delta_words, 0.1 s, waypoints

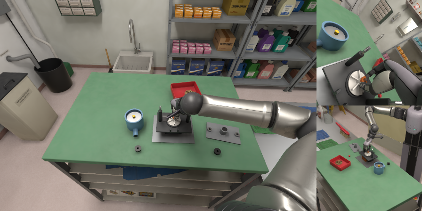R 70 521 412, 0 100 1, -22 -1 98, 6, tips 13 26 104, 13 51 106, 5 37 56, -8 35 50. Base. Head -22 48. Camera 619, 0 74 67, 100 0 0

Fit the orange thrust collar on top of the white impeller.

R down 1 tipaway 0 open 3t500498500i500503500m500500500r500500500 B500500500 E503500
